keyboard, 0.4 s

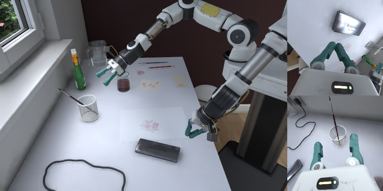R -191 456 816, -75 49 -45, -51 0 86, 72. L 150 547 562, -46 88 12, -86 -47 21, 0. Camera 635, -2 56 83, 100 3 0

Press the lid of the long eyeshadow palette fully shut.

L> a66 f23 w6 k1 e4 l1
